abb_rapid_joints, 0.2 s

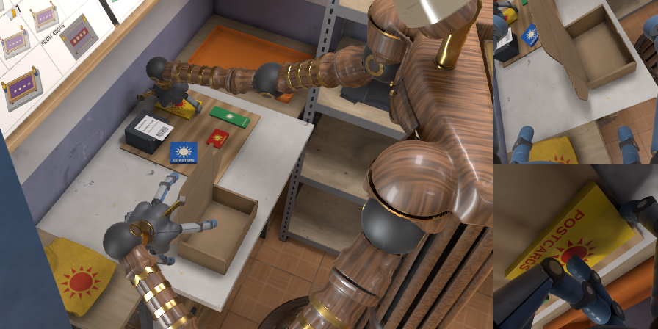R joints 40 45 -41 40 2 -81 98, 705 -670 29, -13 -42 -90, -27 -86 44, 0, tips 0 34 117, 81 0 181, 0 -2 161, -82 0 181. L joints 58 48 -84 110 93 -82 47, 559 53 314, -20 -72 -67, -98 8 20, 195, tips 0 110 179, 110 0 179, 0 -110 179, -110 0 179. Torso joints 575. Base. Camera 338 896 1555, 3 -65 -76, -99 -14 7
T_ROB_R: MoveAbsJ [39.8,44.7,-41.4,40.1,1.9,-80.6,98.2], vmax, fine, tool0;
T_ROB_R: g_MoveTo 0.0;
T_ROB_R: Set_thumb [0.0,34.0,117.5];
T_ROB_R: Set_index [81.0,0.1,181.0];
T_ROB_R: Set_middle [0.0,-1.7,160.6];
T_ROB_R: Set_ring [-81.7,0.0,180.9];
T_ROB_L: MoveAbsJ [58.2,48.5,-84.0,109.5,92.7,-82.4,46.8], vmax, fine, tool0;
T_ROB_L: g_MoveTo 195.4;
T_ROB_L: Set_thumb [0.0,109.7,178.8];
T_ROB_L: Set_index [109.8,0.0,178.8];
T_ROB_L: Set_middle [0.0,-109.8,178.8];
T_ROB_L: Set_ring [-109.8,0.0,178.8];
Set_torso [574.7];
Set_base [0.0,0.0,0.0];

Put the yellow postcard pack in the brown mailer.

T_ROB_R: MoveAbsJ [39.9,44.6,-41.3,40.5,1.8,-81.0,98.2], vmax, fine, tool0;
T_ROB_R: Set_thumb [0.0,34.5,120.8];
T_ROB_R: Set_index [68.6,0.0,180.9];
T_ROB_R: Set_middle [0.0,-9.7,155.4];
T_ROB_R: Set_ring [-69.1,0.0,180.8];
T_ROB_L: Set_thumb [0.0,109.8,178.8];
T_ROB_L: Set_middle [0.0,-109.9,178.8];
Set_base [0.0,0.1,0.0];
